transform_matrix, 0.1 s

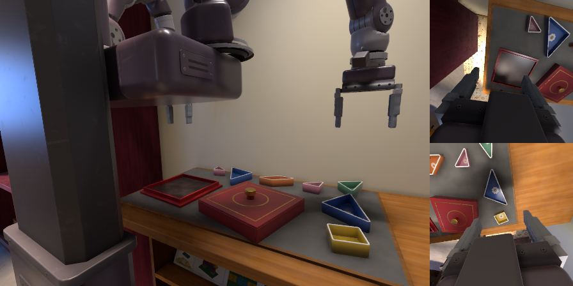R 325 -429 261, 0 0 -100, 0 -100 0, 94. L 390 212 267, 0 0 -100, 0 -100 0, 94. Base. Camera -290 -400 300, 83 53 -15, 54 -84 -4
right matrix: 1.000 0.000 -0.002 0.325 0.000 -1.000 0.002 -0.429 -0.002 -0.002 -1.000 0.261; gripper: 0.094
left matrix: 1.000 0.000 -0.001 0.390 0.000 -1.000 0.002 0.212 -0.001 -0.002 -1.000 0.267; gripper: 0.094
base: 0.000 0.000 0.000

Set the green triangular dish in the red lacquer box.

right matrix: 1.000 0.018 -0.003 0.333 0.018 -1.000 0.002 -0.428 -0.002 -0.002 -1.000 0.254; gripper: 0.054
left matrix: 1.000 -0.018 -0.002 0.391 -0.018 -1.000 0.002 0.216 -0.002 -0.002 -1.000 0.258; gripper: 0.054
